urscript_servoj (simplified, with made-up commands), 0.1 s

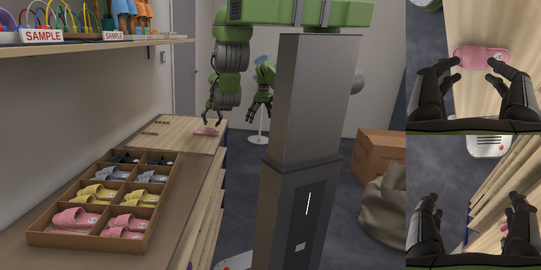R joints -9 -55 92 82 105 165 23, 356 -156 163, 0 0 -100, 0 100 0, 126, tips 18 -74 147, 18 74 147, -18 74 147, -18 -74 147. L joints -22 26 30 48 127 130 30, 595 19 86, 5 8 -100, 55 83 10, 49, tips 18 33 146, 18 -32 146, -18 -33 146, -18 33 146. Torso joints 755. Base. Camera -745 667 575, 85 -38 -36, -40 -92 1
right: servoj([-0.1517, -0.9634, 1.6021, 1.4262, 1.8279, 2.8802, 0.4088])
right: rq_move(0)
right: set_thumb([0.018, -0.074, 0.147])
right: set_index([0.018, 0.074, 0.147])
right: set_middle([-0.018, 0.074, 0.147])
right: set_ring([-0.018, -0.074, 0.147])
left: servoj([-0.3797, 0.4504, 0.5311, 0.8414, 2.2253, 2.2629, 0.5270])
left: rq_move(156)
left: set_thumb([0.018, 0.033, 0.146])
left: set_index([0.018, -0.032, 0.146])
left: set_middle([-0.018, -0.033, 0.146])
left: set_ring([-0.018, 0.033, 0.146])
set_torso([0.755])
set_base([0.000, 0.000, 0.0000])

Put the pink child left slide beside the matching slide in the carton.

left: servoj([-0.3767, 0.4460, 0.5129, 0.8479, 2.2385, 2.2358, 0.5420])
left: rq_move(132)
left: set_thumb([0.018, 0.038, 0.146])
left: set_index([0.018, -0.038, 0.146])
left: set_middle([-0.018, -0.038, 0.146])
left: set_ring([-0.018, 0.039, 0.146])
set_base([0.000, 0.000, 0.0001])
